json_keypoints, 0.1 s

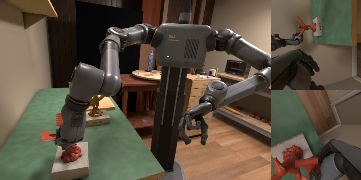R 661 -413 180, -37 -72 -59, 54 35 -77, 12, tips 16 32 123, 25 61 124, 6 61 125, -13 40 67. L 588 15 177, 76 8 -65, -9 100 1, 35, tips 17 -21 123, 26 -73 124, 6 -72 124, -13 -40 67. Base. Camera 1063 -147 476, -95 -11 -29, -13 99 7
{"right": {"points": [704.7, -326.2, 251.0, 651.9, -418.3, 192.9, 669.2, -406.9, 168.0], "thumb": [16.5, 32.3, 123.2], "index": [24.8, 61.0, 124.4], "middle": [5.6, 61.2, 125.0], "ring": [-13.1, 40.3, 66.8]}, "left": {"points": [497.3, 6.0, 254.9, 586.0, 42.3, 177.6, 590.9, -12.2, 177.1], "thumb": [16.9, -21.1, 123.3], "index": [25.9, -72.5, 124.4], "middle": [5.6, -72.3, 124.3], "ring": [-13.1, -40.0, 66.7]}, "base": [0.0, 0.0, 0.000]}

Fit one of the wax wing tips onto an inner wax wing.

{"right": {"points": [707.0, -321.3, 254.8, 652.1, -414.9, 199.7, 673.7, -400.6, 168.7], "thumb": [16.5, 26.3, 123.2], "index": [25.8, 67.0, 124.4], "middle": [5.6, 67.2, 123.9], "ring": [-13.3, 40.6, 66.1]}, "left": {"points": [496.9, 6.0, 256.7, 585.2, 43.0, 179.4, 590.7, -11.4, 178.9], "thumb": [17.0, -21.4, 123.3], "index": [25.8, -72.6, 124.4], "ring": [-13.2, -40.0, 66.8]}}
